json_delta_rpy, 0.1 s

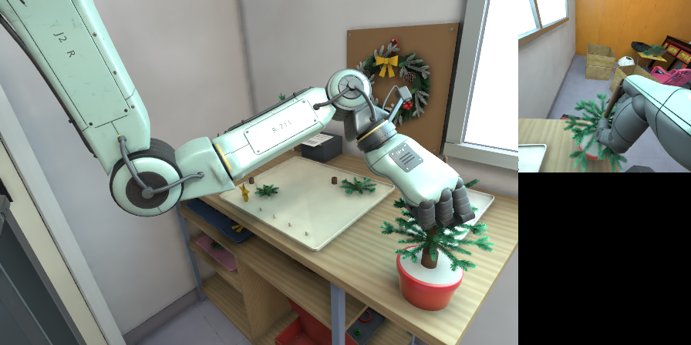R 535 -252 180, 36 -9 -93, -23 -97 0, 6, tips 22 37 129, 24 70 131, 8 53 79, -13 51 70. Camera 73 -480 521, 44 78 -44, 84 -54 -12

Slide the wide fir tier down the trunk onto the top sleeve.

{"arm": {"position": {"x": 0.0, "y": -0.1, "z": -0.3}, "thumb": {"thumb_x": 0.0, "thumb_y": -1.0, "thumb_z": 0.0}, "index": {"index_x": 0.5, "index_y": 1.0, "index_z": 0.1}}}
